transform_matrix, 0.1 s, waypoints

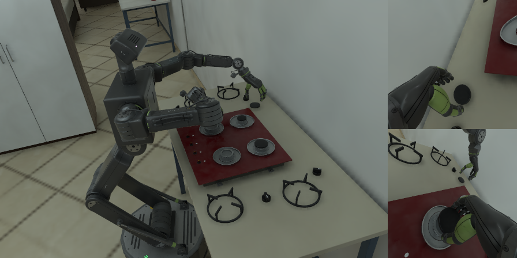R 356 115 107, 0 0 -100, 66 75 0, 69, tips 15 5 124, 21 90 125, 3 90 125, -13 85 122, -28 87 109. L 619 383 60, 1 0 -100, -86 52 -1, 72, tips 15 -3 124, 21 -90 126, 4 -90 126, -13 -91 122, -27 -89 109. Base. Camera 374 -1249 983, -7 83 -56, 99 0 -11
right matrix: -0.751 0.660 -0.002 0.356 0.660 0.751 0.000 0.115 0.002 -0.002 -1.000 0.107; gripper: 0.069; thumb: 0.015 0.005 0.124; index: 0.021 0.090 0.125; middle: 0.003 0.090 0.125; ring: -0.013 0.085 0.122; little: -0.028 0.087 0.109
left matrix: -0.515 -0.857 0.009 0.619 -0.857 0.515 -0.005 0.383 -0.001 -0.010 -1.000 0.060; gripper: 0.072; thumb: 0.015 -0.003 0.124; index: 0.021 -0.090 0.126; middle: 0.004 -0.090 0.126; ring: -0.013 -0.091 0.122; little: -0.027 -0.089 0.109
base: 0.000 0.000 0.000

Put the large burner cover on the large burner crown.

right matrix: -0.750 0.662 0.005 0.356 0.662 0.750 -0.002 0.113 -0.005 0.002 -1.000 0.107; gripper: 0.055; thumb: 0.016 0.022 0.124; index: 0.020 0.080 0.125; middle: 0.004 0.083 0.124
left matrix: -0.516 -0.857 0.005 0.619 -0.857 0.516 0.000 0.381 -0.002 -0.004 -1.000 0.061; little: -0.028 -0.093 0.108
